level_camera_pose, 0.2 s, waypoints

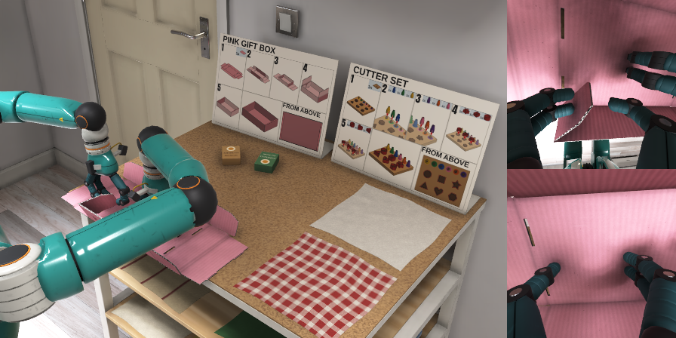R -229 879 1158, 0 100 1, -77 -1 64, 93, tips 0 -55 145, 12 53 146, -12 57 146. L -358 847 1201, 11 99 -9, 80 -15 -59, 44, tips 0 31 130, 12 -30 130, -12 -30 131. Base. Camera 897, 0 53 85, 100 0 0
R443720540500600501423499564093t500500500i500500500m500500500 L410712550511599491580485441044t500500500i500500500m500500500 B500500500

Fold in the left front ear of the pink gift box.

R444724539500600500424500565078t500505501i500496501m500495501 L411712549511599490577485437043t500501500m500501500
